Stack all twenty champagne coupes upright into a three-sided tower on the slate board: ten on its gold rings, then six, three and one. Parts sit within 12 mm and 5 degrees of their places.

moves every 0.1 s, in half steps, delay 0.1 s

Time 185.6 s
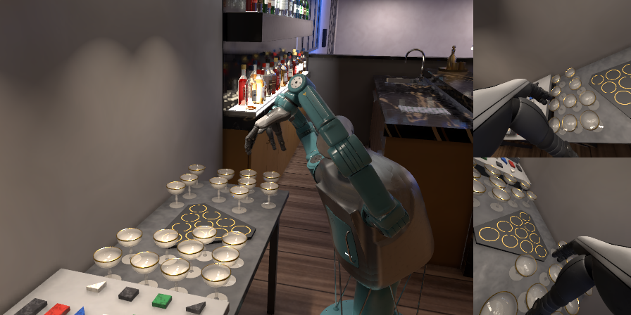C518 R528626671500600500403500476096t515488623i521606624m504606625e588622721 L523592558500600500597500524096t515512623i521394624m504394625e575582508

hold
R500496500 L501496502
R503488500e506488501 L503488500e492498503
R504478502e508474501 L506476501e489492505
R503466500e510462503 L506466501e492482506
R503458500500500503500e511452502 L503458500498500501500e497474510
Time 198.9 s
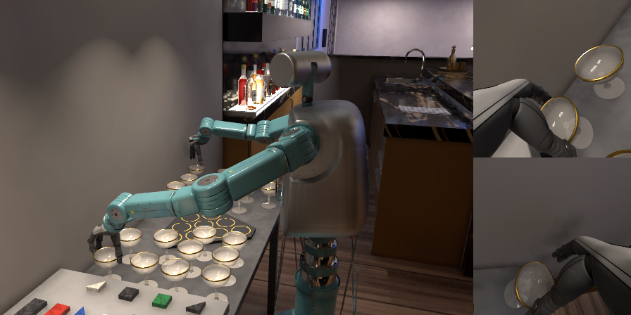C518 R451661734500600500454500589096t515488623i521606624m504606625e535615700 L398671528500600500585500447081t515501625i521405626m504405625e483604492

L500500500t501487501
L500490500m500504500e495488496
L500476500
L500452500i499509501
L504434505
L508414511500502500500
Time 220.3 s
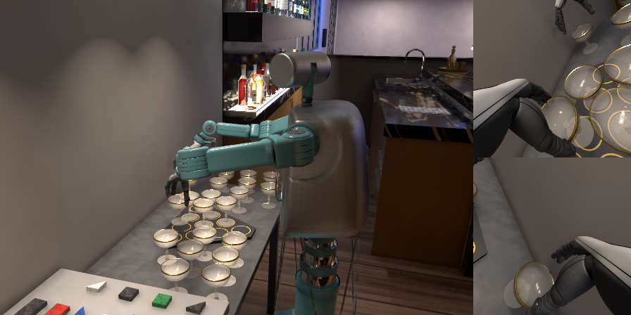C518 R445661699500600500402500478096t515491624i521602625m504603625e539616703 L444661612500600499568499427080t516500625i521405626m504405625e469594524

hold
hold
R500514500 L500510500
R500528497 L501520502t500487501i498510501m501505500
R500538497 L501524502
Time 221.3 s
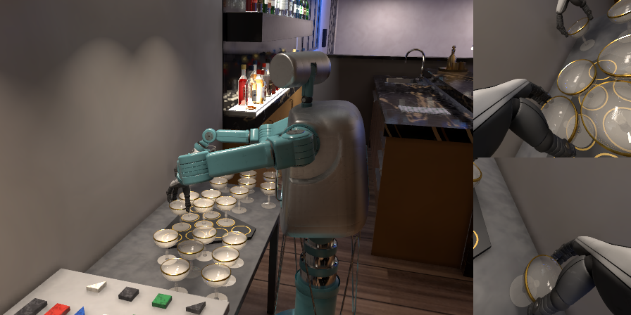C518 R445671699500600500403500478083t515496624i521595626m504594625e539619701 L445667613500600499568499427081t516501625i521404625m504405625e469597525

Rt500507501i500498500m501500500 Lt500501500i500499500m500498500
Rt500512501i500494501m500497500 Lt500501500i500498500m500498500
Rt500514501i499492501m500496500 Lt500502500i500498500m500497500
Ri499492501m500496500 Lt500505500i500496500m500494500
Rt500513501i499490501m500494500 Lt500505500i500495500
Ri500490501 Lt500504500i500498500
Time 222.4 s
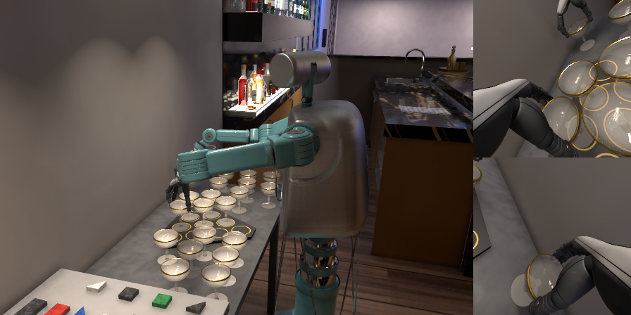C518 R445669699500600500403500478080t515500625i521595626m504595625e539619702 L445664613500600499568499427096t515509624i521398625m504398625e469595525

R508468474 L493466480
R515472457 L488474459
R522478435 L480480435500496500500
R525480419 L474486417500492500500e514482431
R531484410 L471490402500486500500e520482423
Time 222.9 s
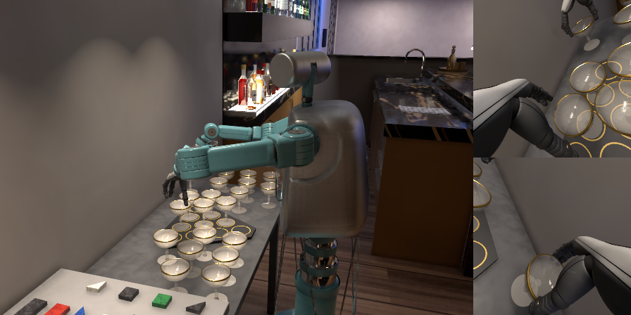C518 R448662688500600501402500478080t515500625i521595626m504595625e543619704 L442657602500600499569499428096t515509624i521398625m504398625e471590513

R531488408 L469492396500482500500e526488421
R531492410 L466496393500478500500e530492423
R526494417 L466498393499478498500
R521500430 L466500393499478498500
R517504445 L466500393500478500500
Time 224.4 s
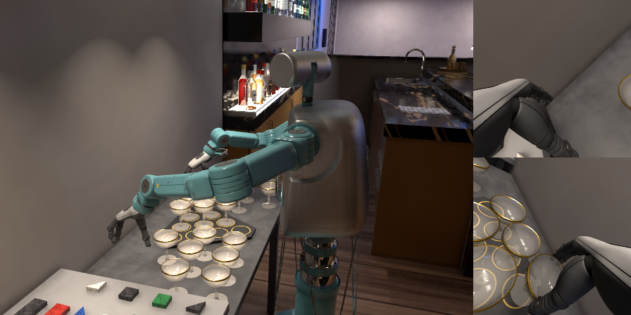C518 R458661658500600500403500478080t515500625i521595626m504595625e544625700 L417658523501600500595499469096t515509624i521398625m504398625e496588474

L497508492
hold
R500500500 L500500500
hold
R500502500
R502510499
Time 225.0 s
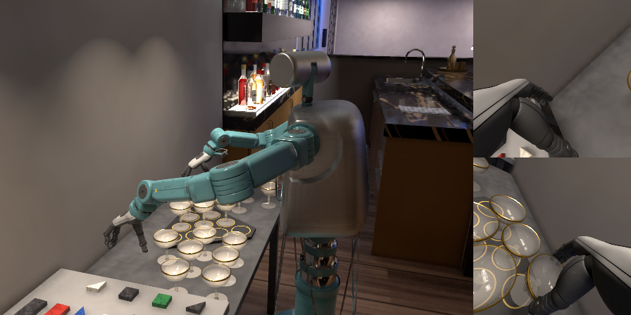C518 R458662658500600500403500478080t515500625i521595626m504595625e544625700 L417659521500600499595499470096t515509624i521398625m504398625e496588474

R500520497500502500500
R500524497
R500522497
R500516497
R502510499t500510501i500493501m500496500
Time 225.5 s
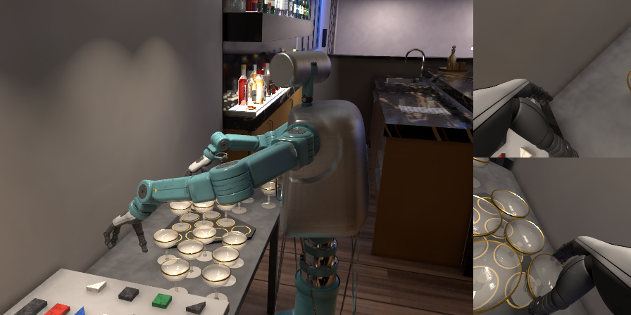C518 R458667657500600500402500479080t515500625i521595626m504595625e545627699 L417659521500600499595499470096t515509624i521398625m504398625e496588474

R500506500t500503500i500498500m500499500
Rt500499500i500501500m500501500
R500502500t500499500i500501500m500502500
Rt500499500i500502500m500502500
Rt500498500i500502500m500503500
Rt500495500i500505500m500506500
Rt500495500m500506500
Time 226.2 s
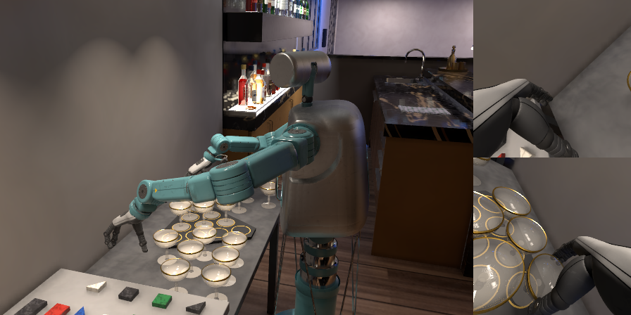C518 R458668657500600500402500479087t515496624i521599625m504598625e545628699 L417659521500600499595499470096t515509624i521398625m504398625e496588474

Ri500503500
R500496500t500499500
R500486500t500499500
R500472500
R501456502
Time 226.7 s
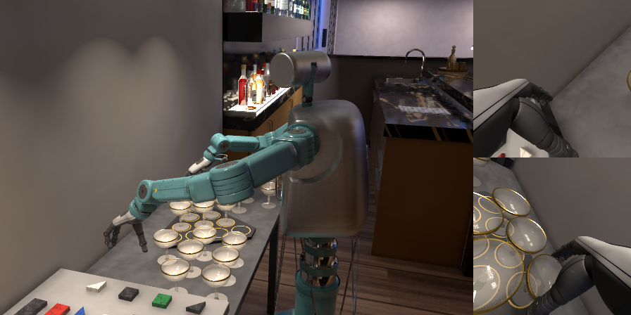C518 R459666657500600500402500479096t515491624i521603625m504603625e544627699 L417659521500600499595499470096t515509624i521398625m504398625e496588474

R505444506
R513436521
R523434538500502500500e513464535
R536440556499506498500e532462544
R544448570499508498500e549464546 L500500500
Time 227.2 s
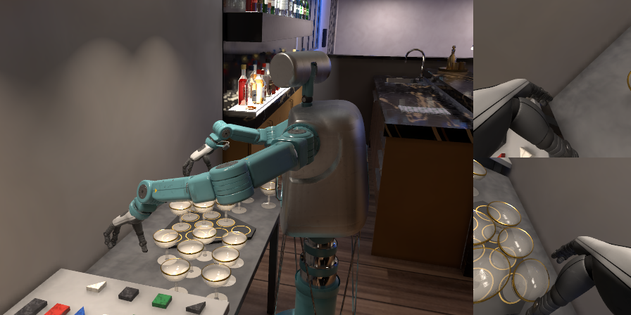C518 R462650663499600501402500480096t515491624i521603625m504603625e547619706 L417660521500600499595499470096t515509624i521398625m504398625e496588474

R550456578500508500500e561464547
R552464581500506500500
R553468583500506500500
R552470581500508500500
R548474576
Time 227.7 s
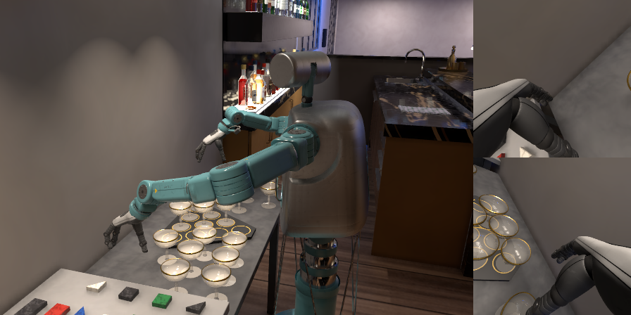C518 R476640684499600500401499486096t515491624i521603625m504603625e566609717 L417659521500600499595499470096t515509624i521398625m504398625e496588474

R541478566500504497500
R532484551500504497500
R522490536
R514496522
R507498512 Le498492501
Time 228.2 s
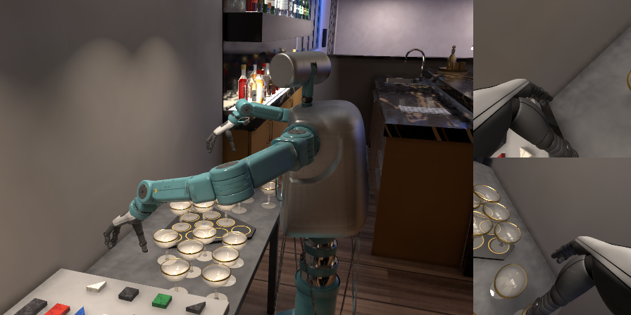C518 R485635698500600500401500490096t515491624i521603625m504603625e577601721 L417659521500600499595499470096t515509624i521398625m504398625e496588474

hold
hold
hold
hold
B497500500
B487500500
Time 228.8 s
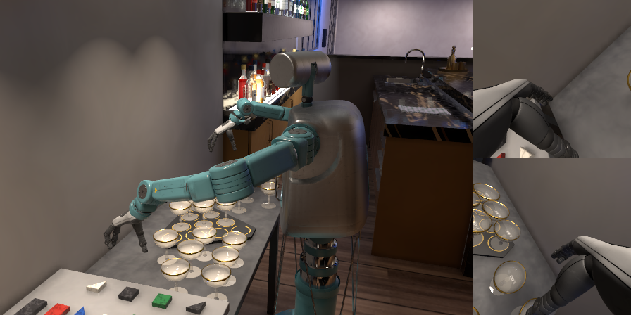C518 R485635699500600500401501490096t515491624i521603625m504603625e578601721 L417660521500600499595499470096t515509624i521398625m504398625e496587474

B473500500
B459500500
B449501499
B445501499
B448500500
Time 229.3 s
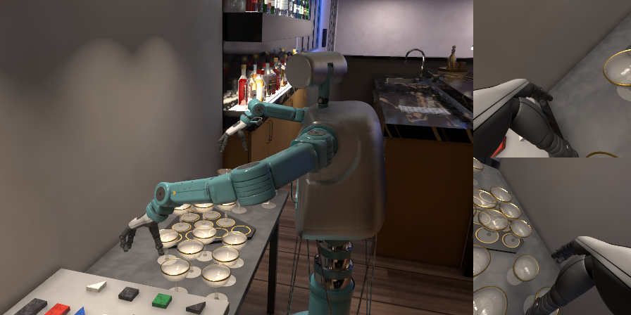C518 R501635694501600500401501490096t515491624i521603625m504603625e593601716 L432659516500600499595499470096t515509624i521398625m504398625e511587469

B456500500
B468500499
B482500499
R496502501500500500500
hold
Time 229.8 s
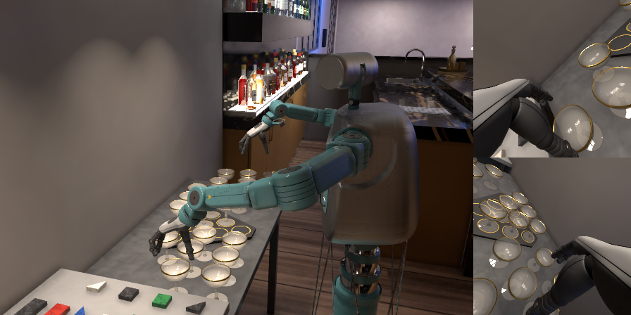C518 R523635688500600501400500490096t515491624i521603625m504603625e615601709 L454659510500600499595500470096t515509624i521398625m504398625e532587463

hold
hold
hold
hold
hold
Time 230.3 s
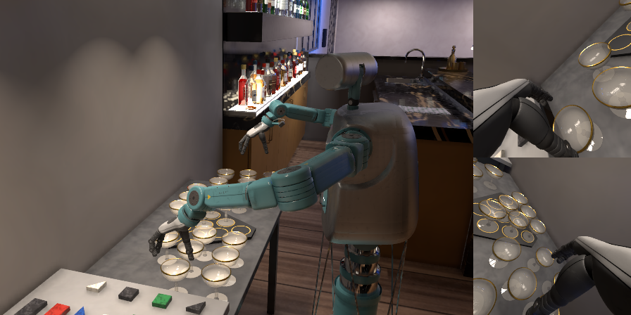C518 R522635688500600501400500490096t515491624i521603625m504603625e614601710 L453659510500600499595499470096t515509624i521398625m504398625e531587463

R504502502
R509506508500498500500
R515512514500494500500
R521520519500488500500
R524524522500480500500
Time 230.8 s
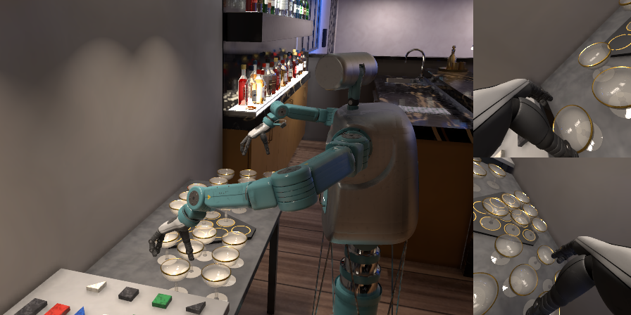C518 R525638691500600500401500485096t515491624i521603625m504603625e618599710 L453659510500600499595499470096t515509624i521398625m504398625e531587463

R525524524500474500500
R525524524500468500500
R525526524500464500500
R526526525500464500500
R526526525502464499500
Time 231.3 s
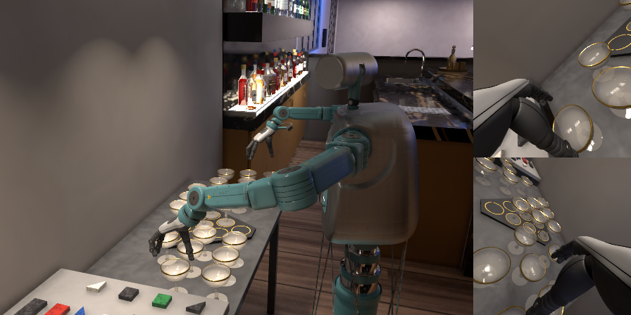C518 R532644697500600500410500457096t515491624i521603625m504603625e624595710 L453659510500600499595499470096t515509624i521398625m504398625e531587463

R528528524502464499500
R528528524500462500500
R528528524500462500500
R527528523500464500500
R525528521500466500500
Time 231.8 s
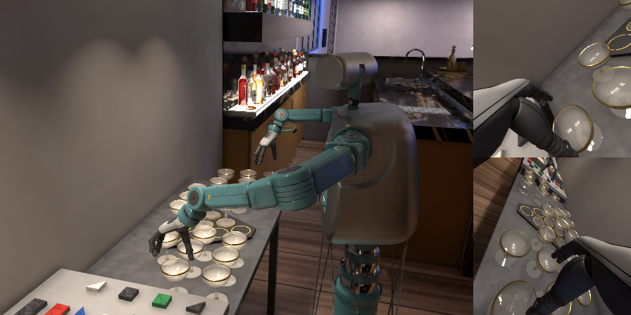C518 R539652704500600500429500430096t515491624i521603625m504603625e623598710 L453659510500600499595499470096t515509624i521398625m504398625e531587463

R523528521502468499500
R520530520502472499500
R517530517502480499500
R514526512500488500500
R510522507500494500500
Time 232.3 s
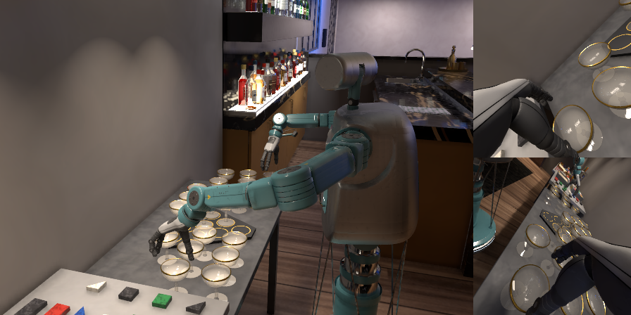C518 R544659708499600500446500416096t515491624i521603625m504603625e621602709 L453659510500600499595499470096t515509624i521398625m504398625e531587463

hold
R500504500
hold
hold
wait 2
R500514500
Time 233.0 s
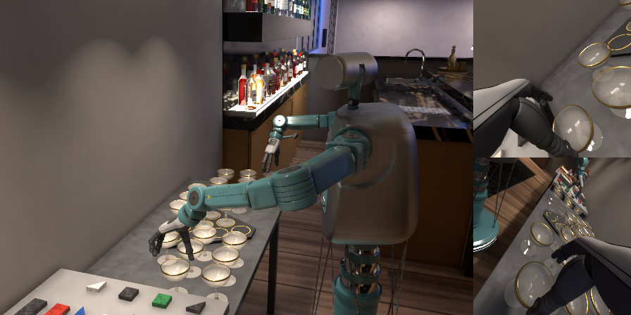C518 R544661709500600500447500416096t515491624i521603625m504603625e621603709 L453659510500600499595499470096t515509624i521398625m504398625e531587463

R498530501
R500538500
R500538500t500504500i500499500m500497500
R500532500t500506500i500493500m500492500
R499524498t500506500i500490500m500490500
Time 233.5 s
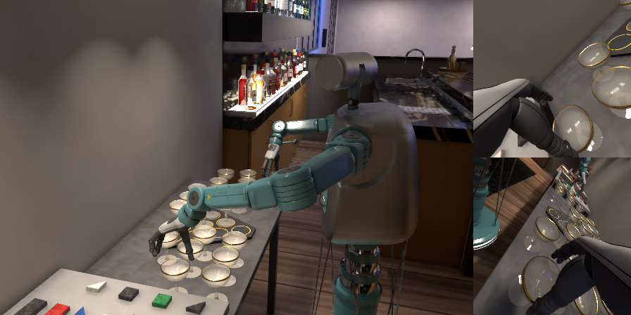C518 R544669709500600500446500416090t515495624i521600626m504599625e619607708 L453659510500600499595499470096t515509624i521398625m504398625e531587463

R500514500t500505500i500496500m500495500
R500508500t500502500i500501500m500501500
Rt500507501i500498501m501500500
Rt500511502i500494501m500497500
Rt500514501i499491501m500496500
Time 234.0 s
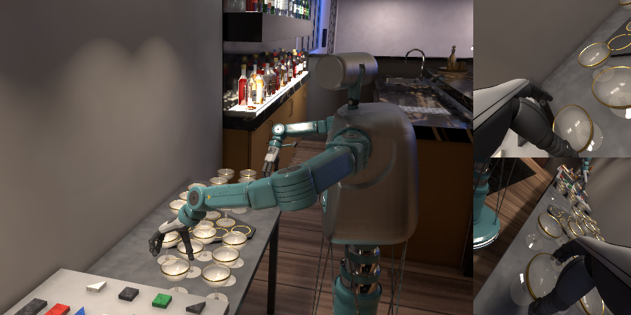C518 R544671709499600500446500416081t515499625i521596626m504595625e619608707 L453659510500600499595499470096t515509624i521398625m504398625e531587463

hold
R500498500i499491501m500495500
R500488500
R500474500t501512501
R499454498
R498436497
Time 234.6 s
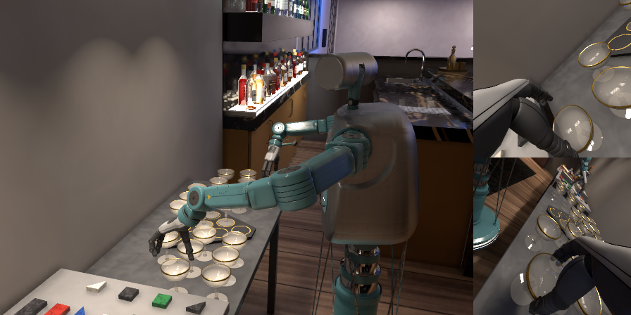C518 R544668708500600500447500416080t515500625i521595626m504595625e620606708 L453659510500600499595499470096t515509624i521398625m504398625e531587463

R492416486500502500500
R485404473500504500500
R475406456500508500500e498470507
R467416442500510500500e486482505
R460430428498512501500e477498502
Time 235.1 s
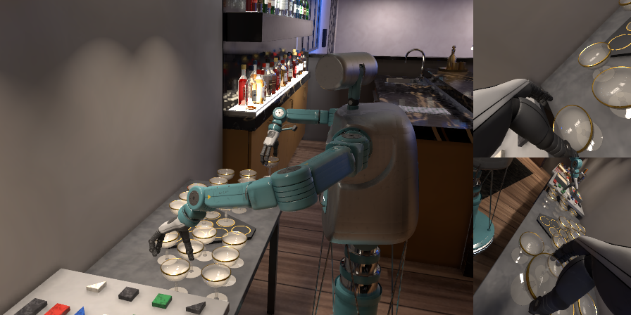C518 R540645701500600501443501418080t515500625i521595626m504594625e620598710 L453659510500600499595499470096t515509624i521398625m504398625e531587463

R452444418497514500500e467510499
R449456411497516500500
R449468406500516500500
R447478405500516500500
R446484403498516501500
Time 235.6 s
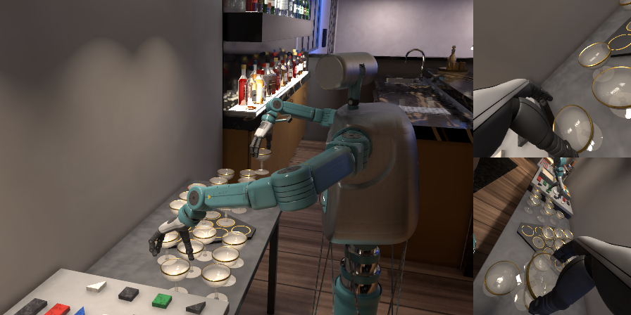C518 R528633678500600501433501426080t515500625i521595626m504594625e607603708 L453659510500600499595499470096t515509624i521398625m504398625e531587463

R446490403498516501500
R446496403498516501500
R446500403498516501500
R446502403498516501500t499512501i500491501
R446504403500516500500
